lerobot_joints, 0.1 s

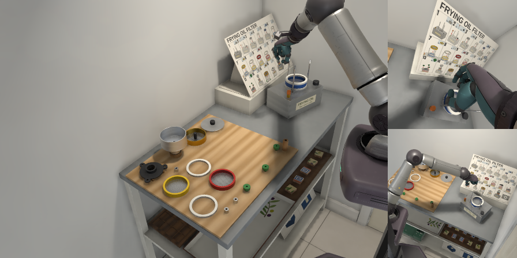R joints 31 48 -39 78 63 36 -52, 465 -506 1126, 0 0 -100, 73 -68 0, 9, tips 18 30 107, 18 64 107, 6 43 74, -10 41 66, -21 39 60. Torso joints 836. Base. Camera 198 854 1769, 39 -71 -59, -90 -42 -8
{"j1.pos": 30.8, "j2.pos": 48.2, "j3.pos": -39.3, "j4.pos": 78.1, "j5.pos": 63.2, "j6.pos": 36.0, "j7.pos": -52.3, "grip.pos": 9, "thumb_x.pos": 17.8, "thumb_y.pos": 29.7, "thumb_z.pos": 106.7, "index_x.pos": 17.9, "index_y.pos": 64.1, "index_z.pos": 107.3, "middle_x.pos": 6.2, "middle_y.pos": 43.4, "middle_z.pos": 73.9, "ring_x.pos": -9.9, "ring_y.pos": 40.5, "ring_z.pos": 66.0, "little_x.pos": -21.1, "little_y.pos": 39.4, "little_z.pos": 59.8, "t1.pos": 835.5, "forward.pos": 0.0, "left.pos": 0.0, "turn_left.pos": 0.0}

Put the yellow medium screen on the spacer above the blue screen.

{"j1.pos": 30.6, "j2.pos": 44.5, "j3.pos": -32.1, "j4.pos": 84.7, "j5.pos": 66.5, "j6.pos": 34.4, "j7.pos": -67.1, "grip.pos": 9, "thumb_x.pos": 17.8, "thumb_y.pos": 29.8, "thumb_z.pos": 106.7, "index_x.pos": 17.9, "index_y.pos": 64.0, "index_z.pos": 107.2, "middle_x.pos": 6.2, "middle_y.pos": 43.9, "middle_z.pos": 73.3, "ring_x.pos": -9.9, "ring_y.pos": 40.3, "ring_z.pos": 65.7, "little_x.pos": -20.9, "little_y.pos": 39.4, "little_z.pos": 60.0, "t1.pos": 835.1, "forward.pos": 0.0, "left.pos": 0.1, "turn_left.pos": 0.0}
